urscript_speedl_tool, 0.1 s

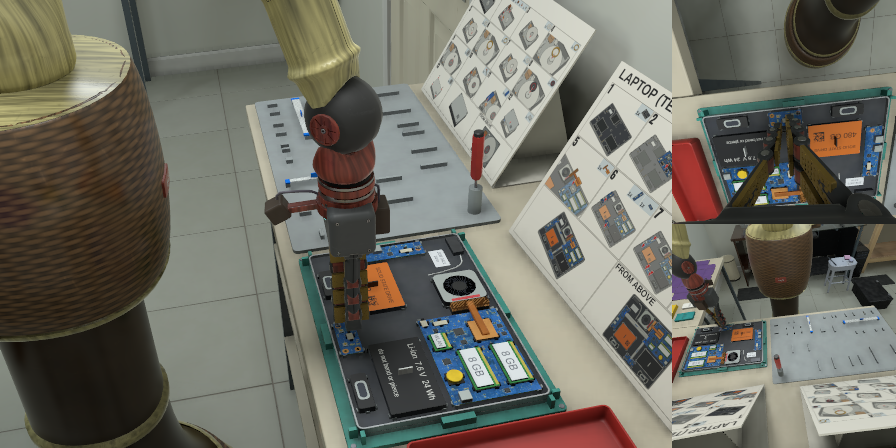R -8 625 719, 0 100 1, -13 -1 99, 6. Camera 1539, -3 56 83, 100 5 0

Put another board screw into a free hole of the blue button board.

speedl(in_tool([0.010, -0.045, 0.029, 0.00, 0.00, 0.00]), a=5)
rq_move(255)
